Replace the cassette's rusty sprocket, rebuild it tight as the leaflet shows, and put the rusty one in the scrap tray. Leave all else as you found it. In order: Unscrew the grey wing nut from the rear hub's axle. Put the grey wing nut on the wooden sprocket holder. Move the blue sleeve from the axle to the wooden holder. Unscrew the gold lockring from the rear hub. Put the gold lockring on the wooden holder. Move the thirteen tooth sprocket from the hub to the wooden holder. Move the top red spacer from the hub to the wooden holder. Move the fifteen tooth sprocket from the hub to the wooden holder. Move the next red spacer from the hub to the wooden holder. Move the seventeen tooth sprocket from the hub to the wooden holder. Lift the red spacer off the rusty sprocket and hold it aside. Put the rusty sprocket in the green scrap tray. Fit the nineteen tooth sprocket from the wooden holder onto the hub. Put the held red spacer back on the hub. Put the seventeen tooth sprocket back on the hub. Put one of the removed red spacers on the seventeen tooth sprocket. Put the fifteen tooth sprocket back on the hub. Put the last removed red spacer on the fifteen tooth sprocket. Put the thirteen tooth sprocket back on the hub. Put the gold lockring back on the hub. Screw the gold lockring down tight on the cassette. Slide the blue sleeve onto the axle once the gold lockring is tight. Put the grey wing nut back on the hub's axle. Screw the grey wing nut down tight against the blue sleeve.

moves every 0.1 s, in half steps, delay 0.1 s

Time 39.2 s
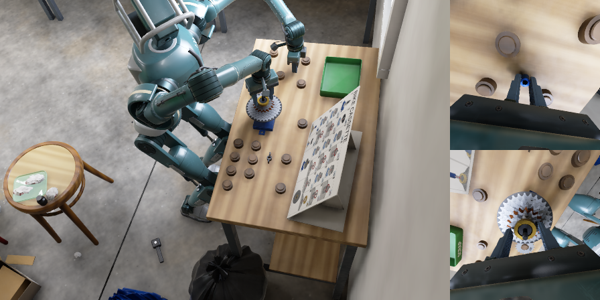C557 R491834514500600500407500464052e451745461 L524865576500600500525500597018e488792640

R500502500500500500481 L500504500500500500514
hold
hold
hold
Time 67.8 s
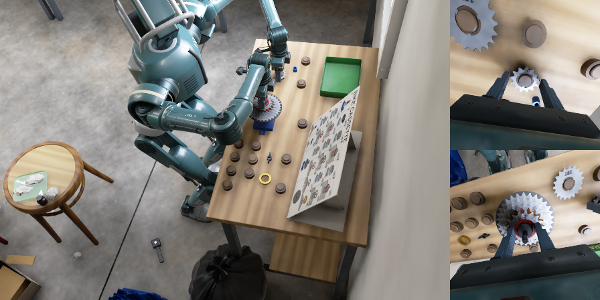C557 R491837514500600500525500597041e462777445 L508864570500600500525500597063e487790640

R498442496 L485428458
R497438490 L478418434500500500508e527456453
R492456468e477476477 L473418418e534450435
R484482444e466490453 L471422411e534452425
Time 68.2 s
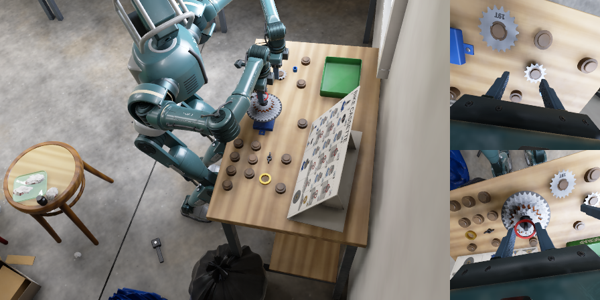C557 R490826513500600500525500597041e460772444 L505850561500600500525500597068e490783635

R475518419e456514430 L468430408e530456417
R472548404e445532418 L468434405e526456413
R470566400e439542419 L467436400e519456405
R471574405e438546427 L467442400e513460403
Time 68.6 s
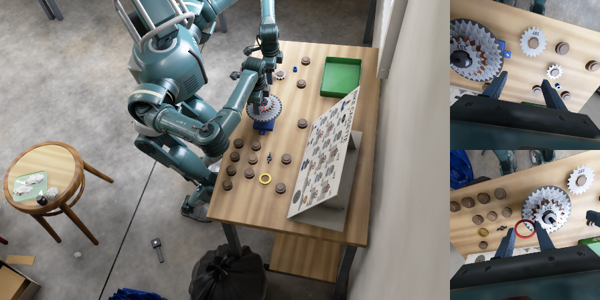C557 R485828497500600500525500597041e451774430 L498834542500600500525500597071e497773617

R472578409e436546436 L468454405e507468404
R475582416e437546445 L470466412e503476413
R479580427e442542457 L478488431e501488432
R482574442 L485514455
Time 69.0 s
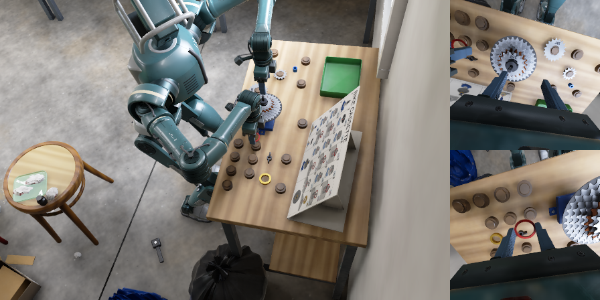C557 R479845477500600500525500597041e436784415 L491823521500600500525500597071e499766596

R489558466 L493546479
R496540486 L499564494
R500520497 L503558500
L502540501
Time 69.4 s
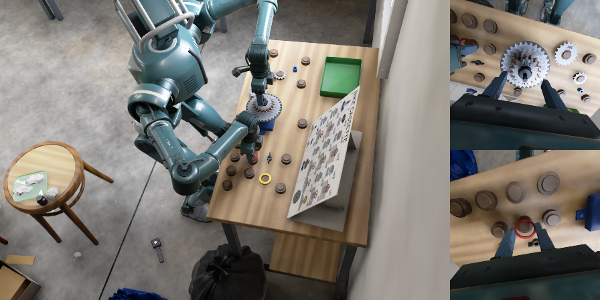C557 R477859468500600500525500597041e430791411 L489833515500600500525500597071e501770589

L500520500
L500506500
hold
hold
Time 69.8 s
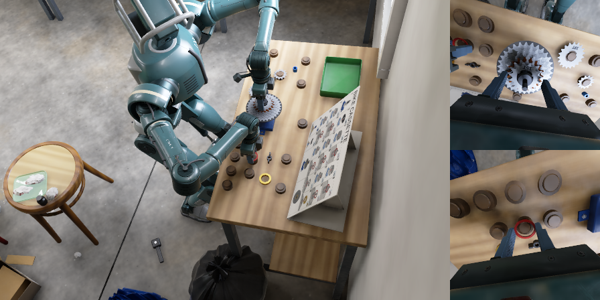C557 R477859468500600500525500597041e430791411 L489837515500600500525500597071e501772589

L500500500
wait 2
R501508498 L500506500
R500514497 L500512500
R500514497 L500512500
R501510498 L500508500
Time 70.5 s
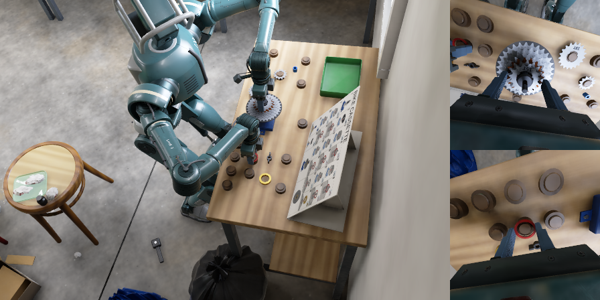C557 R477861468500600500525500597041e430791411 L489838515500600500525500597071e501772588

R501508498 L500504500
R500504500500500500515 L500502500500500500486
R500502500500500500510
hold
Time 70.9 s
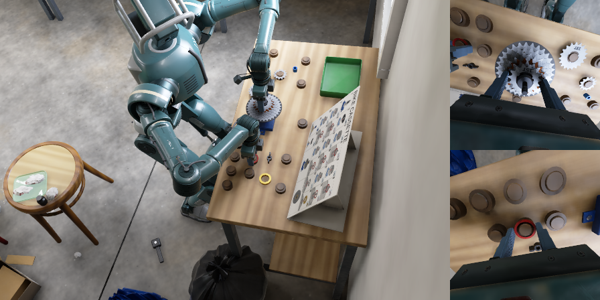C557 R477862468500600500525500597048e430792411 L489839515500600500525500597063e501773588

hold
R500496500 L500498500
R500476500 L500480500
R502452504 L499454502500500500490
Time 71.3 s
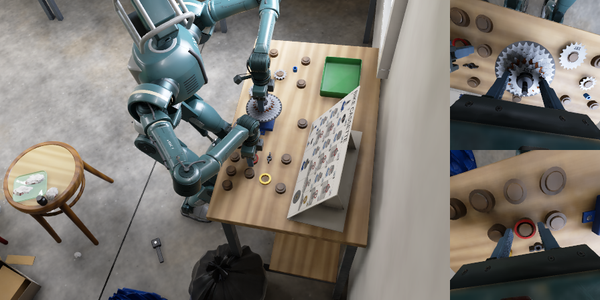C557 R477862468500600500525500597051e430792411 L489839515500600500525500597063e501773588

R505432522 L498430509e488462516
R512420543 L498416522
R517418559e546456532 L500428546
R521420570e556450545 L498454570
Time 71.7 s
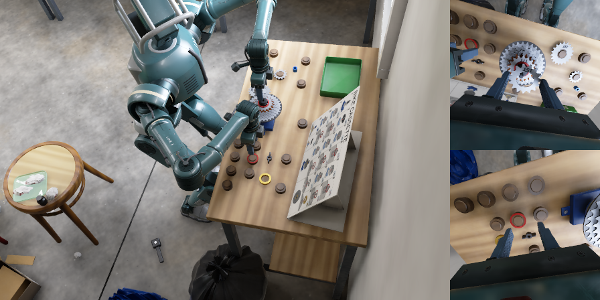C557 R479846474500600500525500597051e433786413 L489823518501600500525500597062e499766592

R523424577 L498492593
R525428581 L500524607
R527434585 L498548608
R526442590 L499562604e475540603
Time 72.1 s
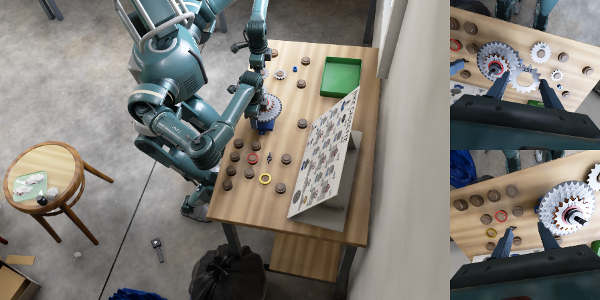C557 R484830491500600500525500597051e446776424 L489823539500600499525501597062e497767611

R524456588 L500572600e469546598
R523472580 L499578594e464552591
R519498563 L499584588e457554586
R512524546 L499588581e453554575
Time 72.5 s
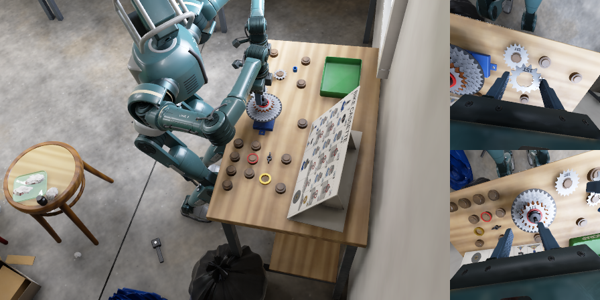C557 R489821510500600500525500597051e457770440 L489839560500600499525501597062e490777633

R507550523 L499586568
R504564508e512526504 L500578551
R500556500e507522498 L500560528
R500538500e504514498 L500540513
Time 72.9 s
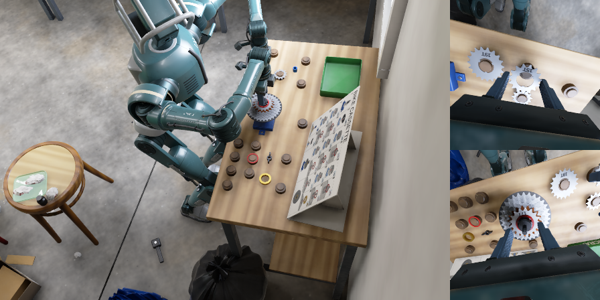C557 R491833514500600500525500597051e462774445 L489858574500600499525501597062e480789648

R500518500 L500520503
L500506500
R498500499
hold
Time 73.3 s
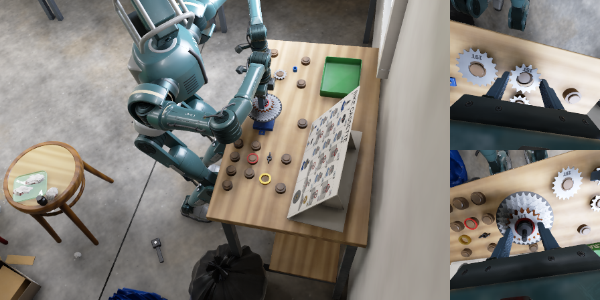C557 R491836514500600500525500597051e462775445 L489861574500600500525500597062e480790648

hold
hold
R500506500 L500508497
R500512500500498500500 L500514497
R498512499 L500514497
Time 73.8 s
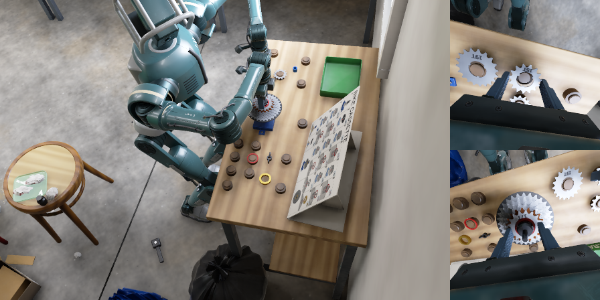C557 R490836514500600500525500597051e462776445 L488862574500600499525501597062e481790647

R500508500 L500510500
R501504498 L500506500
R500502500500500500484 L500504500500500500514
R500502500 L500506500500500500508
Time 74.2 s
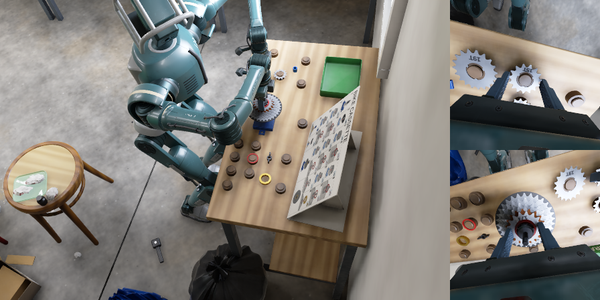C557 R490838514500600500524500597051e462777445 L488864574500600499525501597062e481791647

hold
hold
R500498500 L500494500
R500482500 L501470496
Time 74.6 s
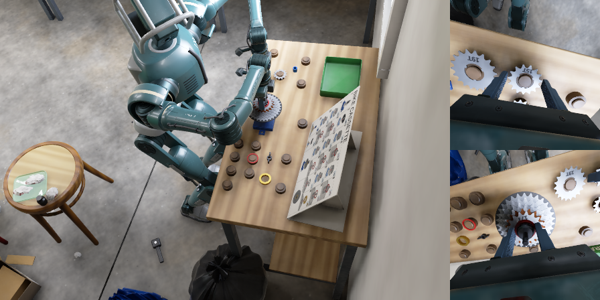C557 R490838514500600500524500597041e462777445 L488864574500600499525501597070e481791647

R500460500500500500490 L500444487
R497434495 L499422463
R493422487 L500412436502500501508
R481432472 L501414419e552440421
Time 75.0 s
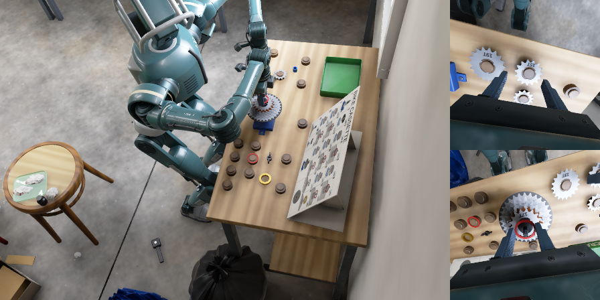C557 R490830514500600500524500597041e461773444 L488853570500600499525501597070e483787644

R470452458 L501422409500500500500
R456486440 L501428402
R446520424e444510425 L501434396
R443546421e440522424 L500442393
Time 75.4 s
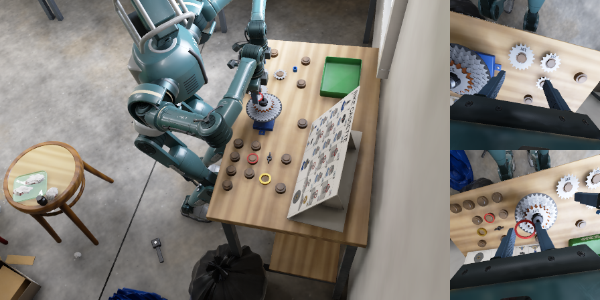C557 R484819505501600500524500597041e454769436 L489836551500600500525500597078e494775626

R444562425 L500448390
R446574429 L500460393
R449578432 L503474400e506480403
R453582437 L502498423e503490426
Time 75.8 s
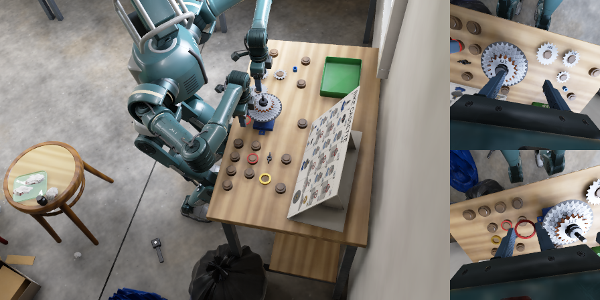C557 R471832488500600500524500597041e440777420 L489825527500600501525499597078e499767601

R456584442 L503520448
R463580450 L503548474
R471570462 L501566493
R483554479 L500560500
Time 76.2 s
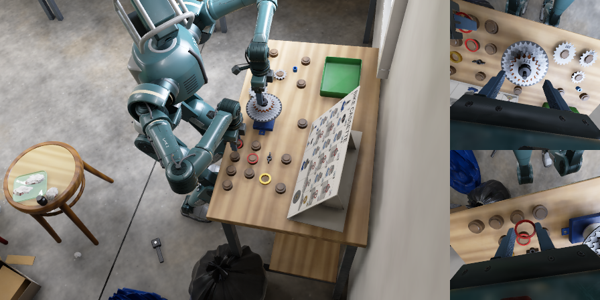C557 R462850475500600500524500597041e426788410 L489829515500600501525499597078e500768589

R493536492 L502542501
R500518497 L502520501
hold
hold
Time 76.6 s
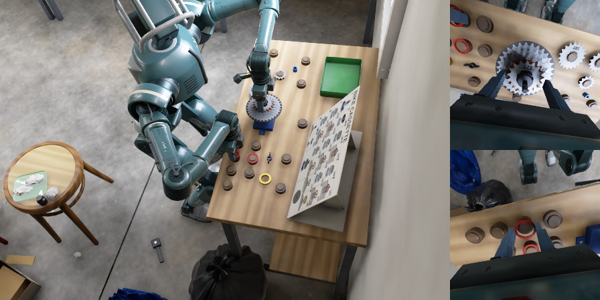C557 R460859472500600500524500597041e423792408 L489838515500600500525500597078e502773588

L500500500
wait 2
R498508499 L499506502
R498514499 L499510502
R500514500 L500512500
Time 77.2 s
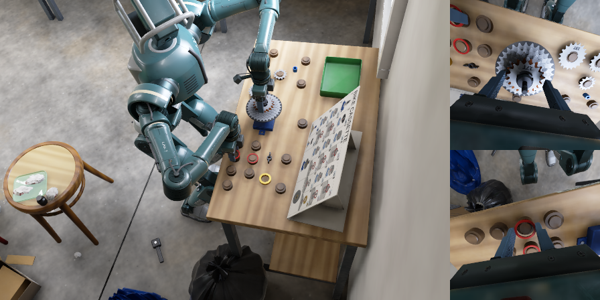C557 R460860472500600500524500597041e423792408 L489839515500600500525500597078e502773588

R500510500 L500508500
R500506500 L500506500
R500504500
hold
